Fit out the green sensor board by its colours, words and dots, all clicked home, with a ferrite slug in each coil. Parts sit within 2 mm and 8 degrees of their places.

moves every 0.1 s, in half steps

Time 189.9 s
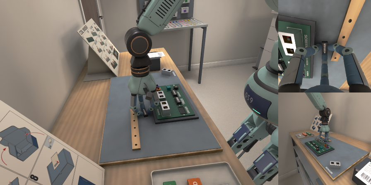C531 R498592376500600500404500528019t500483647i516509647m484509647e560470387

Rt500501500i499500500m501500500
Rt500505497i493496496m507496496
Rt500511494i486492492m514492492
Rt500515492i481489488m518489488
Rt500509496i488493494m511493494
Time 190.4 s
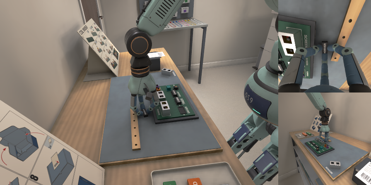C531 R497593376500600500404500528015t500485645i514508646m487508645e560470387

hold
hold
R500494500
R502486500500498500500
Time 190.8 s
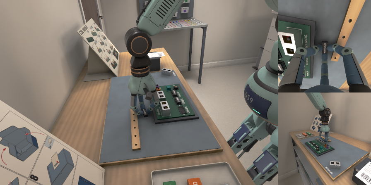C531 R497592376500600500404500528015t500485646i514508646m486508645e560470387

R502474500500488500500
R502466500500474500500
R508464499500452500500
R514464497500436500500
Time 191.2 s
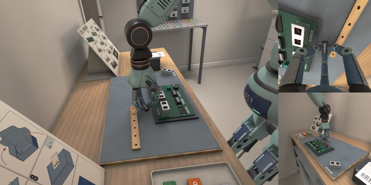C531 R498585376500600500400500508015t500485646i514508646m486508645e563466387

R522468496500424500500t500510495i488492493m511494494
R531476492500420500500t500511494i486491491m513493493
R537484493500418500500t500513494i484490490m515492492
R539488493500418500500t500513493i483489489m516491491
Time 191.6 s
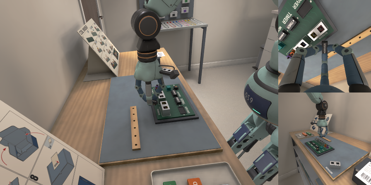C531 R505580374500600499413500451015t500485645i514508645m487508645e569460387

R539492493500416498500i484489490
R539494491500416498500
R541498491500418500500
R541498491500418500500
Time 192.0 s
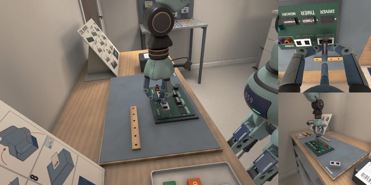C531 R513578372500600499459499409015t500485645i514508645m487508645e575456387

R541500493500418500500
R541500493500416500500
R541502493500416498500
R541504491500418498500
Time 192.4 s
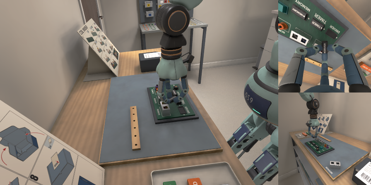C531 R523578371501600499521499402015t500485645i514508645m487508645e579452386

R539508491500418500500
R537510493500418500500
R531518494500422500500
R520524496500428500500
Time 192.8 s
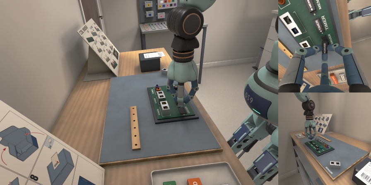C531 R530581369501600500574499432015t500485645i514508645m487508645e582451386

R510524499500446500500
R502518500500464500500
R500508500500482500500t500511495i486491492m512492494
Rt500509496i489492494m509494496
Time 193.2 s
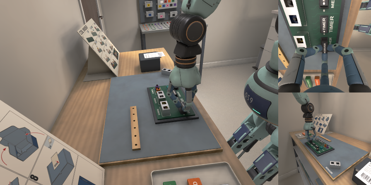C531 R532585369501600500590499457015t500485645i514508645m487508645e580452385

hold
Rm510494495
R500502500
R500510502
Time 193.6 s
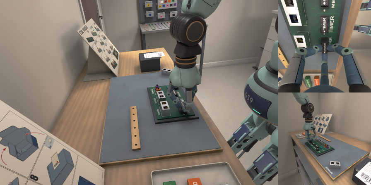C531 R532585369501600500590499457015t500485646i514508646m487508646e580452385

R498516504
R498516502
R498512500
R500506500
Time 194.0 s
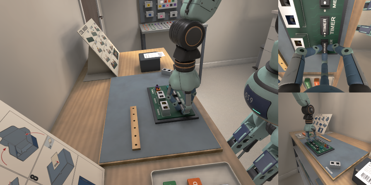C531 R531588369501600500590499457015t500485646i514508646m487508646e578454384

hold
R500502500
Rt500511495i487491492m512493493
Rt500509496i489492494m510494495
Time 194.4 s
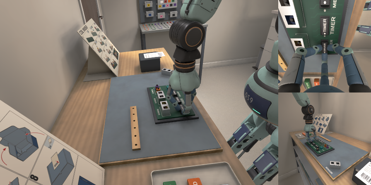C531 R531588369501600500590499457015t500485646i514508645m487508646e578454384

Rt500503499i496497499m503498499
Rt500499500i501501500m499501500
Rt500497500i503502500m497502500
Ri503502500
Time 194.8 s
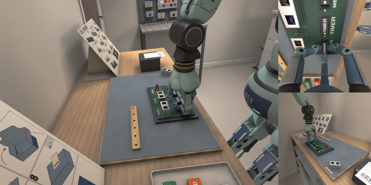C531 R531588369501600500590499457020t500482646i515509645m484509646e578454384

Rt500498500
Rm498501500
Rt500498500i501501500
Rt500498500i501501501m498501501
R500492500i502501501
R502482500
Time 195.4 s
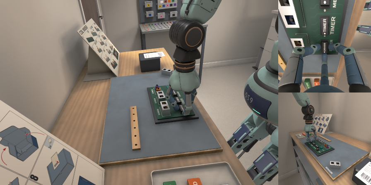C531 R531588369501600500590499457026t500479646i518510646m482510647e578454384

R506482500
R514486499
R520494498
R522500498
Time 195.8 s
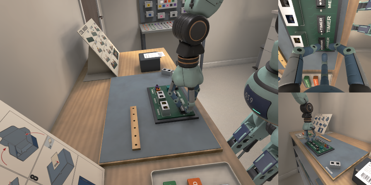C531 R534585369501600500590499457027t500479646i519511647m481510647e582451385

R514512501
R504522500
R500526500
R502532500t500497502
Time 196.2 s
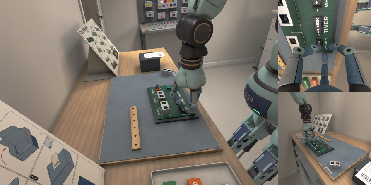C531 R535587369499600500590501457025t500482644i519511647m481510647e581451385

R504532498
Rt500493505
R508514497t500492506
R508498497t500491507
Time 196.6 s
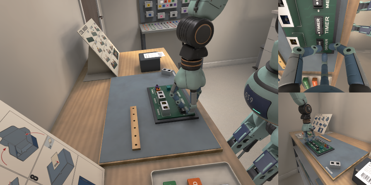C531 R535587370498600501590502457024t500483643i519511647m481510647e581451384

R506486496t500491506
R504482498
R502486500t500499500
R500494500t500503498
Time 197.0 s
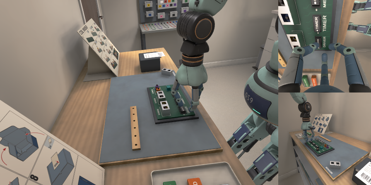C531 R536584369500600500590500457030t500474649i519511647m481510647e584450385

Rt500504498
Rt500503498
R500500502500502500500t500497499i505503500m495503500
R499496514500510500500t500484499i515509500m485509500
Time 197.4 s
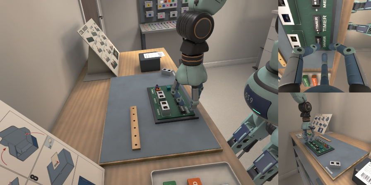C531 R536583369501600500590499457029t500477647i520511647m481511647e584450385

R496494532500520500500t500481500i517510500m483510500
R494496558500536500500
R492498580500550500500
R491498592500558500500
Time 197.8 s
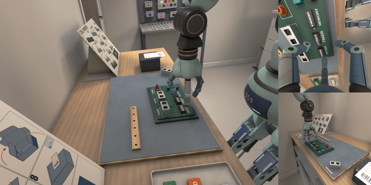C531 R535582381501600499576499435066t500459647i536520647m465520647e584449390

R488500599500562500500
R488500599502562500500
R488500599502562500500
R490500600502562500500
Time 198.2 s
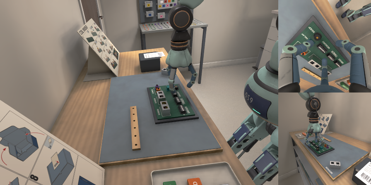C531 R533582403500600499537499407068t500458647i536521647m464521647e583449399

R490500600502562498500
R488500599502562498500
R488502599502562500500
R490502602502562500500
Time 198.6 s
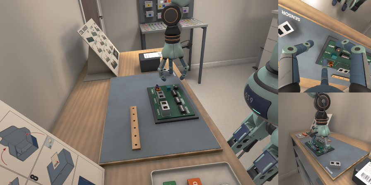C531 R530582424501600499490499400068t500458647i536521647m464521647e581451408

R490500602502562500500
R491502594502558500500
R491504586502554500500
R493506562500540500500
